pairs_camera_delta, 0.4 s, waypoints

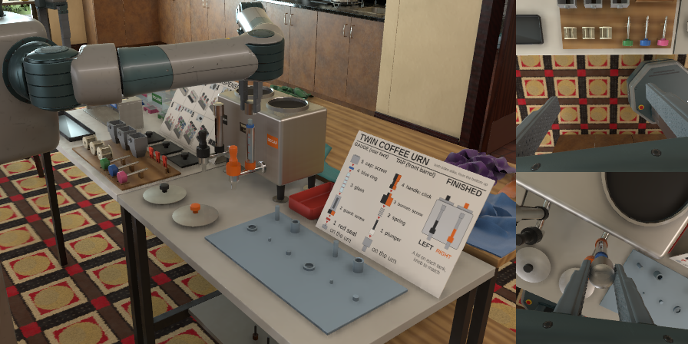R -22 -190 1620, -1 91 40, 83 23 -50, 34. L -653 -412 1800, -1 91 40, 71 29 -64, 128. Base. Camera 790, 1 -91 -41

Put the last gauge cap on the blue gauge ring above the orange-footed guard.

R: position x=-1 y=+2 z=+3 rotation rx=+0.5 ry=-0.3 rz=-0.4 grip=-10 | L: position x=+1 y=+0 z=-1 rotation rx=+0.1 ry=+0.0 rz=+0.0 | base forward=+0 left=+0 turn_left=+0.0
